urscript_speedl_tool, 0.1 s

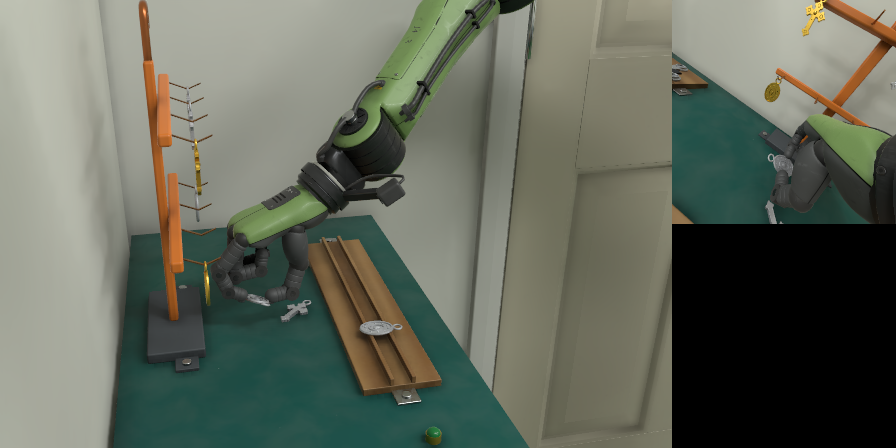R -92 407 714, -20 96 -17, -90 -25 -34, 10, tips 18 29 107, 18 64 108, 6 45 63, -10 42 56. Camera 438, 0 40 92, 100 0 0

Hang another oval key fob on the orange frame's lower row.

speedl(in_tool([0.015, 0.028, 0.001, -0.18, 0.06, 0.71]), a=5)
rq_move(255)
set_thumb([0.000, 0.000, 0.000])
set_index([0.000, 0.000, 0.000])
set_middle([0.000, 0.000, 0.000])
set_ring([0.000, 0.000, 0.000])
